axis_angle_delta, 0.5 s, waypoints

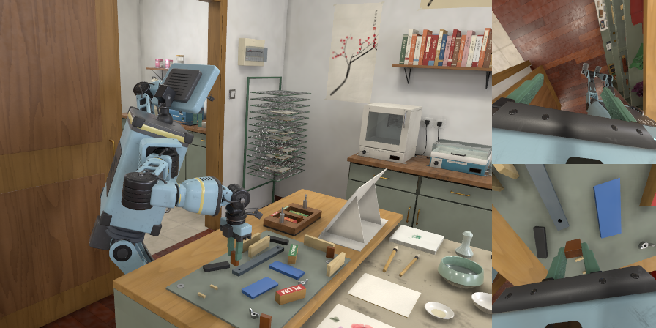R 228 -565 108, 0 0 -100, 36 -93 0, 29. L 304 373 402, 0 0 -100, 0 -100 0, 110. Base. Camera -154 -1679 742, 33 91 -26, 94 -33 4

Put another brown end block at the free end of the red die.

right position: 12.1 14.5 2.6; rotation: 0.01 0.01 -1.00 25.4; gripper: 2.3
left position: 0.0 0.0 0.0
